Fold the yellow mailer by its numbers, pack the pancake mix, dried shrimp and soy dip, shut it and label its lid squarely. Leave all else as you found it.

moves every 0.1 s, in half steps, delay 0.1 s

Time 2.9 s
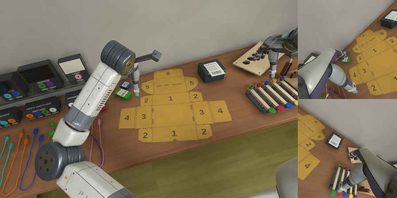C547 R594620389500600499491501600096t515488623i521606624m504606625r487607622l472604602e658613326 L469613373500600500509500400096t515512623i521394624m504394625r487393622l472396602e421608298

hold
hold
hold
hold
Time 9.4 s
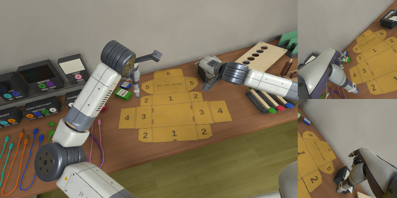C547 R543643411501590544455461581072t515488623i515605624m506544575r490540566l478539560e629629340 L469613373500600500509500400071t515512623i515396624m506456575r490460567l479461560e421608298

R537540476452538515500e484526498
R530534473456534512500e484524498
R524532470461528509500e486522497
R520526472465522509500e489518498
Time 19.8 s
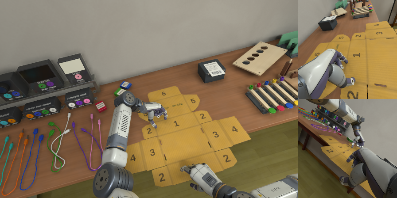C547 R510683307462587532451452573034t515513624i515580626m506544575r490540566l479539560e620672295 L486678373525593472425500434034t515487625i515420625m506456574r490460566l478461560e450639291

hold
hold
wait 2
L498500501
hold
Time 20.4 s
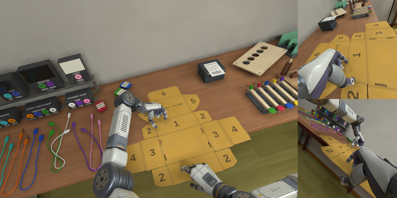C547 R510683307462587532451452573034t515513624i515580626m506544575r490540566l479539560e620672296 L486678373525593472425500434034t515487625i515420625m506456574r490460566l478461560e451639292

hold
hold
R497502514 L500508500
R495504529 L502516499
R495504539e504486514 L502522499
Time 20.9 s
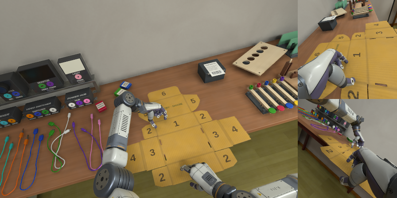C547 R510683310462587532451452573034t515513624i515580626m506544575r490540566l479539560e620672296 L486680373525593472425500434034t515487625i515420625m506456574r490460566l478461560e451639292

R494500535e501484516 L503520501
R495480525497502499500 L502516499
R497458517493504497500
R497430517488506496500t499506501
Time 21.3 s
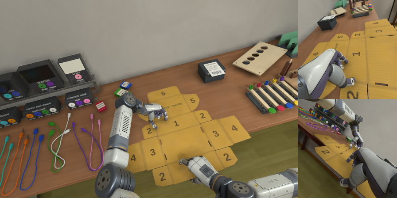C547 R509681314462587531452453574039t516508624i515580626m506544575r490540566l479539560e620669298 L486680373524593472425500434034t515487624i515420625m506456574r490460566l478461560e451640292

R494414523482506495500t499508501e463456539 Lt500499500
R493402533479508497500t499510501e457446545
R491402544478508495500t499511500e455442544 L500516500499498498500
R488406555478510495500t499511500e453442538
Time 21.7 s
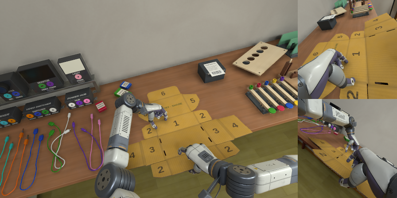C547 R509664318466591522454463581038t515509625i515580626m506544575r490540566l479539560e613662305 L486680373524593472425500434034t515487624i515420625m506456574r490460566l478461560e451639292

R487408564478510495500t499511500e454438535
R485416572476510496500t500511500e456438531
R482424579476510496500 L502516499
R482434586477510498500t501507499
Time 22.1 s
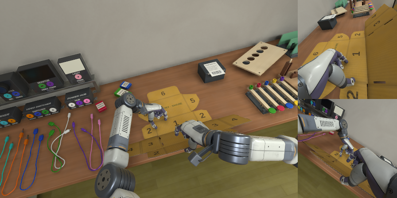C547 R506646329469595509459478589032t514515625i515580626m506544575r490540566l479539560e604650312 L486680373524593472426500433034t515487624i515420625m506456574r490460566l478461560e451640292

R481442591477510498500
R481456591478510500500t501503499e475428521
R481464589481510500500t501500500e489412524
R483470590481510500500t501499500e492408520
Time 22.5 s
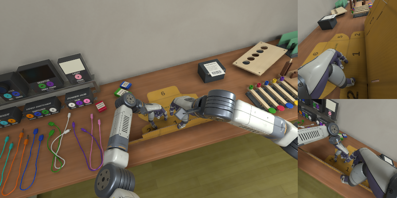C547 R503635346471596496465493593028t515519624i515580626m506544575r490540566l479539560e597638316 L486680373525593472426500433034t515487624i515420625m506456574r490460566l478461560e451640292

R483476583483510499500t501499500e484414513
R488484555488506500500t500499500e492446505 Lt499498501i500499500
R497496517498502501500t500499500
R509512463510496501500t500499500
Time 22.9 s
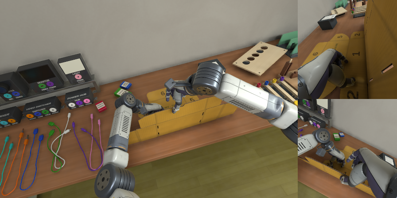C547 R500631359471595488470502595032t515515624i515580626m506544575r490540566l479539560e594621319 L486680373525593472426500433034t516487625i515420625m506456574r490460566l478461560e451640292

R518526421520492501500t500499500
R520540399523490502500
R520550399524488501500 Lt499498500
R518560403523488499500e543546493 Lt499498499
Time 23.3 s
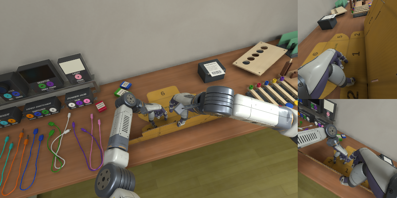C547 R503636344470595499465490593033t515514624i515580626m506544575r490540566l479539560e601628319 L486680373524593472426499433034t515487625i515419625m506456574r490460566l478461560e451640292

R516568408524488501500
R515578414523488502500 Li500501500
R515582424521488503500 L502510496t498498500
R512576445518492502500 L507486481505502504500
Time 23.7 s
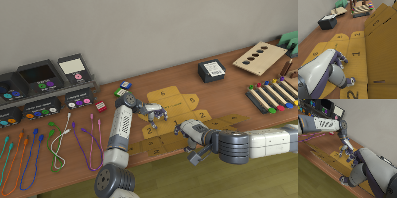C547 R507650326469594513458474587033t515514624i515580626m506544575r490540566l479539560e609638317 L486680373525593472426500433034t515487624i515419625m506456574r490460566l478461560e451640292

R506566462516494502500e519538485 L514460462511506510500
R503558472513494501500t500499500e517530486 L524450446518512512500t501500500
R504556473511494502500e515532483 L533460440518520512500t501501500
R505560478511496502500 L539480439517526511500
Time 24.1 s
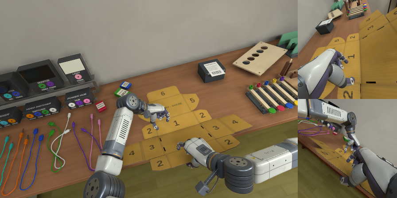C547 R508664318466591523454463581034t515513624i515580626m506544575r490540566l479539560e614648313 L490673364515597480421500439033t514486624i515420625m506456574r490460566l478461560e442640284

R503560483511496502500e517548475 L539492443515528512500e473500473
R501562487511496502500 L537502443515528512500e477500477
R502562489512494504500 L536506445514526510500e482502480
R503562491512496504500 L526526459510520508500
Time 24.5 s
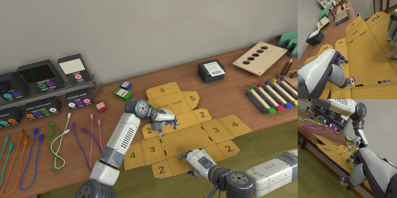C547 R509675316464589528453457577034t515513624i515580626m506544575r490540566l479539560e616655309 L496672354505599488412499453033t515486624i515420625m506456574r490460566l478461560e438640280

R502558492511496502500 L515542478
R499540496 L503536493501504502500
R499516498503498501500t500501500
R500502500
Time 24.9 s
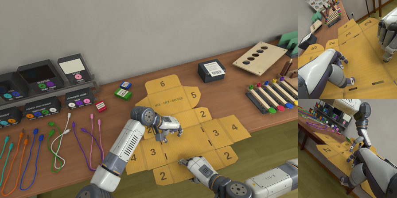C547 R509684315462586533452451573035t515512624i515581626m506544575r490540566l479539560e620661305 L499678350501600491409498460033t515486624i515420625m506456574r490460566l478461560e437643277

hold
hold
L501500502
R504500502i499498499
R522500507 L501508502
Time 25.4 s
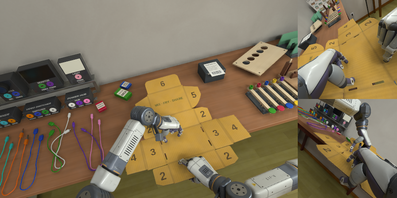C547 R509684315462586533452451572035t515513624i515581626m506544575r490540566l479539560e620662305 L499678350501600491409498460033t515486624i515420625m506456574r490460566l478461560e437643277

R542502513t500501500 L501518502500498500500
R554502517500498500500e563480497 L503524501
R556502516e565476498 L503524501500498500500
R557500518499498498500i501500501 L503530501
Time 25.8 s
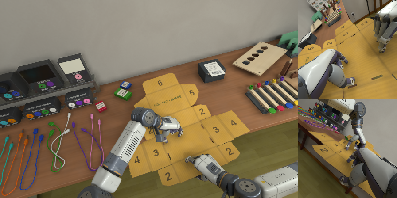C547 R517684317461586532451451572034t516513624i514579625m506544575r490540566l479539560e628660304 L500680351502600492409499459033t515486624i515420625m506456574r490460566l478461560e437644277

R553500518i501501501 L502538499i500499500
R534486516493502497500 L500538500
R513470516486506497500 L499538498495500503500i500496501
R499452520478512495500e479464530
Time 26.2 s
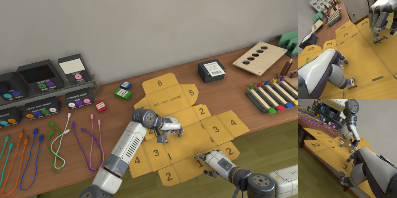C547 R526682319462587530451453574034t516513624i515580626m506544575r490540566l479539560e639656303 L500681351503600493409499458034t514488624i515423624m506456574r490460566l478461560e437644277

R494444528471518493500t499500500e467456538 L496538498t501498501i500494502
R494444538467522493500t499502500e460454538
R492450546465522494500t499503500e461458532 Lt501497500i500493501
R490460554465522497500t499504500e463464527 Lt501497500i500492501
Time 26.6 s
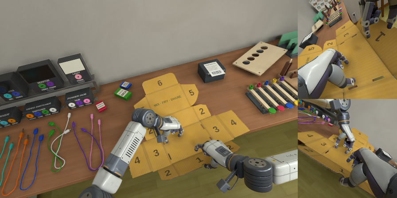C547 R526672324469593517460471587037t515511624i515580626m506544575r490540566l479539560e633648309 L500680351503600493409500458033t515488625i515423625m506456574r490460566l478461560e438644277

R486470559465524497500e462470522 Li499492501
R485480565464524500500t500505500 Li499491500
R484492568465524501500
R487506568466524503500t501506500 Li499490500
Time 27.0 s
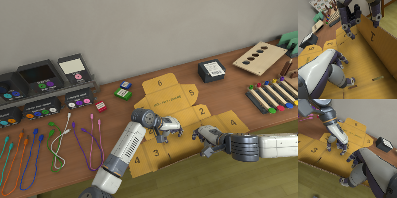C547 R523666334471596499475493596037t514511625i515580626m506544575r490540566l479539560e626643314 L500680351503600493409500458033t515487624i515422625m506456574r490460566l478461560e437644277

R487516568469526504500
R489526564476526506500t501507500 Li499490501
R491532556483524507500
R495526537t502507499 Li499489501
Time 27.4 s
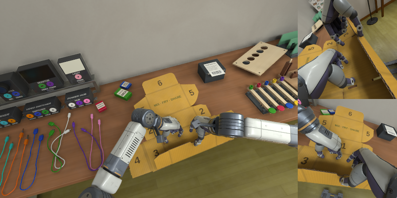C547 R521668345466593486491512599035t514512625i515580626m506544575r490540566l479539560e620643315 L500680351503600493409500458033t515487624i515422625m506456574r490460566l478461560e437644277

R498516518497506502500
R499508510500502500500 Li499488500
Rt500505500 Lt502498500
R500504507 Li499488500
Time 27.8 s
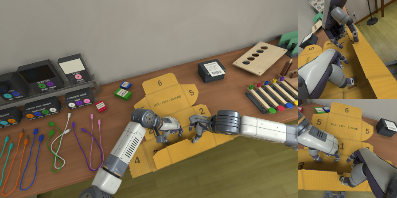C547 R520670348464592485496514599033t516514624i515580626m506544575r490540566l479539560e618645314 L500680351503600493409500458033t515486624i515422625m506456574r490460566l478461560e437644276

Li499487500
R500504507500498500500t500498500i500506500
R503500512502490499500t500484501i500518500
R508494516504480495500t499473498i500523498 Lt502499501i499487500
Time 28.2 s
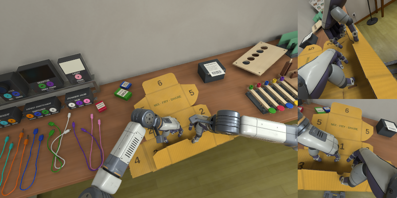C547 R520670348464592485495514599037t516512625i515585626m506544575r490540566l479539560e618644314 L500680351503600493409500458033t515486624i515421625m506456574r490460566l478461560e437644276

R510494515506476494500t499475496e514478507 Li499486500
R505494511507476493500t499483494i500507498
R502496503511478491500t499492496
R498496494511478488500t499498499i500501500 Lt502500500i498486500
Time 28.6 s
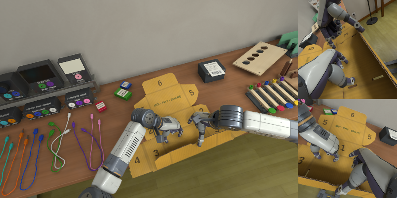C547 R522668349471594485480509597078t516481620i515605624m506544575r490540566l479539560e621641315 L500680351503600493409500458032t515486625i515421625m506456574r490460566l478461560e437644277

R497496485512480485500t498503501
R497498481510482486500t498506502 Li498485500
R500514481505488492500t500508503
R503530483497494495500t501509504
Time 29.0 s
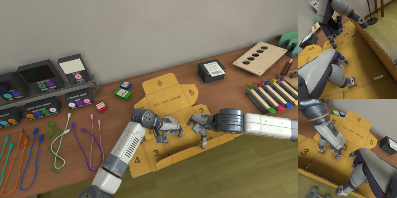C547 R522667345481598489468504595077t514483620i515606624m506544575r490540566l479539560e621638316 L500680351503600493409500458032t515486624i515421626m506456574r490460566l478461560e437644277

R506540487485500495500t501508503 Lt502501500i498484499
R506540487476500492500t502508502
R505532490469500489500t501506501
R506522491468500488500t501504500
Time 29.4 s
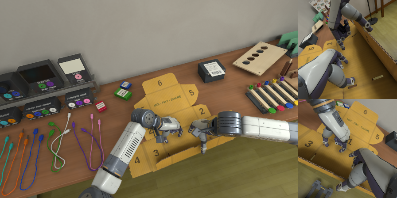C547 R524673341486597479467516593068t516492624i515606624m506544575r490540566l479539560e621640316 L500680351503600493409500458032t515486624i515421625m506456574r490460566l478461560e437644276

R505514492465500487500t500501500 Li498483499
R503512493466500489500t499499499
R502518496478500493500t499498499 Lt502502500
R502526499 L502534499t502502501
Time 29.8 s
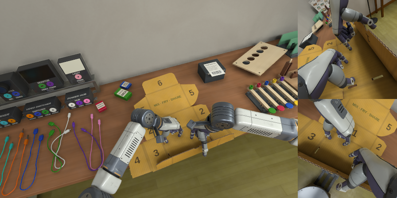C547 R525676337493590457469539587068t516492623i515606624m506544575r490540566l479539560e615640316 L500680351503600493409500458032t515486624i515421625m506456574r490460566l478461560e437644276

R501524502 L500512500495498503500
R502524503 L498486501495496503500
L482472502493488497500t503500500i501495500
L464466500493480493500t500488498i502517501m500500498r500500498l501500499
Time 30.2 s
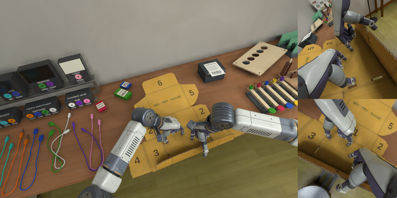C547 R525676337493591459469537587068t517491622i515604624m506544575r490540566l479539560e616641316 L500679350502600491410498457042t516487625i513405624m506456574r490460566l478461560e437644277

Ri500503499 L450480500489472490500t500477496i503531499m500500497r500500497l501500497
Rt499501500 L443490501488466489500t501472493i503535495m500500497r500500497
Ri500503499 L439496502487462487500t499511501i500497500m500500502r500500502l500500501
L438496500487462487500m500500502r500500502
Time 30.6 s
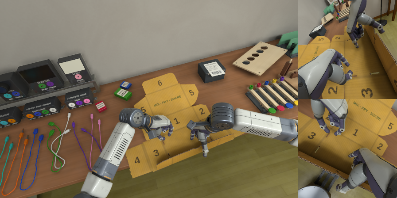C547 R525676337493591459469537587068t517491622i515604624m506544575r490540566l479539560e616641316 L490674349512598485421500439001t517463620i517438623m506456571r490460563l479461557e432642272

Rt498501500 L439494502487462487500m500500502r500500502
Ri500504498 L441496501487462487500m500500501l500500501
L443496501487464487500
Ri500505498 L442496502487464487500t500501500e477484465
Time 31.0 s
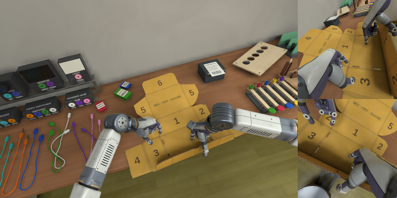C547 R525676337493591459469537587067t516491622i515604624m506544575r490540566l479539560e616641316 L479672349525595482439501420033t515486624i515420625m506456574r490460566l479461559e427640264

L442494502487464487500e477482465
Ri500506498e500500500 L441496501487462487500
L441498501487462487500
Ri500506498 L443498504487462487500
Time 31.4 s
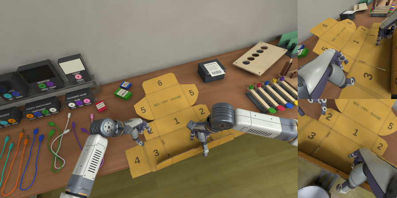C547 R525676337493591459469537587068t516492622i515604624m506544575r490540566l479539560e616640316 L468670348538591482462498408034t515487624i515420625m506456574r490460566l479461560e423637257

L452504507487464484500
Ri500506498 L461512514489466483500
L473526520488466482500
L484536527489468479500
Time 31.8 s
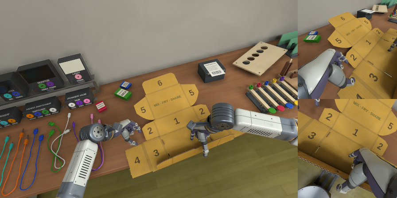C547 R525676337493591459469537588068t516492622i515605624m506544575r490540566l479539560e616640316 L459671349552584486485493401034t515487624i515420625m506456574r490460566l479461560e420636252

Ri500506498 L494546530489468476500
L496546531490470478500
L497534521493480486500
hold
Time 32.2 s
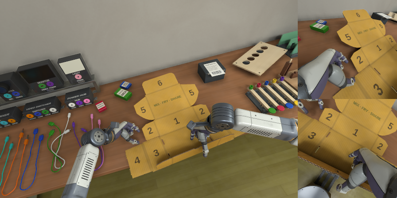C547 R525676337493591459469537588068t516492622i515605624m506544575r490540566l479539560e616640316 L458678355567574493505486401034t515487624i515420625m506456574r490460566l479461560e422640252

Ri501507497 L499504506
L501502504500500500500
hold
Ri500508497
hold
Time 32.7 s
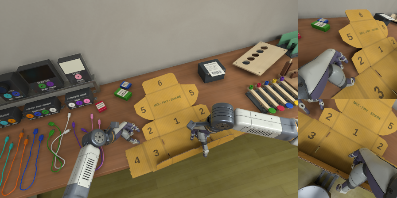C547 R525676337493591459469537587068t516492622i515604624m506544575r490540566l479539560e616640316 L458679355568573494506486401034t515487624i515420625m506456574r490460566l479461560e422640252

L499506506
hold
L499506506
hold
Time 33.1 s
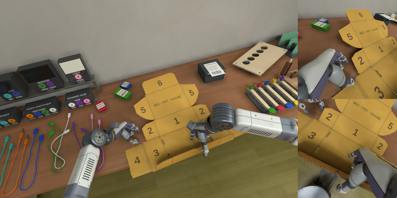C547 R525676337493591459469537588068t516492622i515605624m506544575r490540566l479539560e616640316 L458679355567574494506486401034t515487624i515420625m506456574r490460566l479461560e422641253

Ri500508497
hold
hold
hold
hold
Ri501508497
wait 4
L499504506
hold
Ri500509496
hold
hold
hold
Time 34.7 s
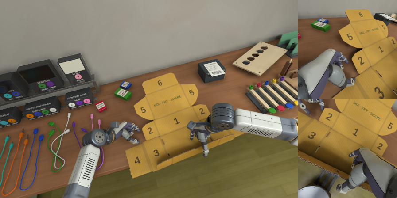C547 R525676337493591459469537588068t516492622i515606623m506544575r490540566l479539560e616640316 L458679356567574494506486401034t515487624i515420625m506456574r490460566l479461560e422641253

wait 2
Ri501508496
Ri501507497
Ri501506498
Ri501502500 Le507520500
Ri501501500 Le514536500
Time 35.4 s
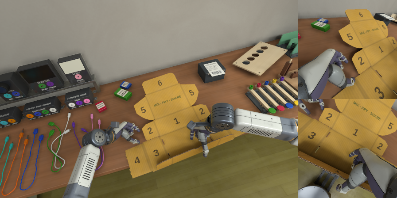C547 R525676337493591459469537588068t516492622i515606623m506544575r490540566l479539560e616640316 L458679356567574494506486401034t515487624i515420625m506456574r490460566l479461560e422641253

Ri500499500 Le519542500
Ri500498500 Le520540501
Ri500497501 Le521540503
Ri500496502 L499504503e519534504
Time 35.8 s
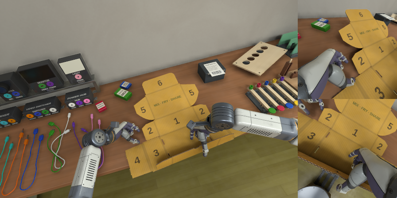C547 R525676337493591459469537588067t516491622i516604623m506544575r490540566l479539560e616639316 L458679356568573494506486401034t515487624i515420625m506456574r490460566l479461560e425648253

Ri500494502 Le511520502
Ri500492502
Ri500492502
Ri500491502
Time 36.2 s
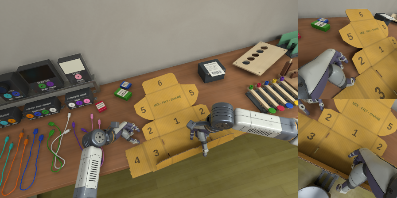C547 R525676338492591459469537588067t516492622i516602624m506544575r490540566l479539560e616640316 L458679356568573494506486401034t515487624i515420625m506456574r490460566l479461560e428653253

Ri500490502
Ri500489503
L502502503
R502522496 L524504511
R502522499 L547504517
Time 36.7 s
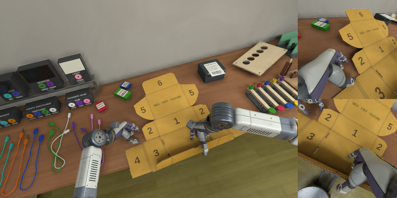C547 R525676338492591459469537588066t516491622i516601625m506544575r490540566l479539560e616640316 L458679356568573494506486401034t515487624i515420625m506456574r490460566l479461560e428653253

R502522499 L551488505506504501500
L538468485510508501500
Ri499493501 L530456476512514500500
L533456478507518500500i500501500
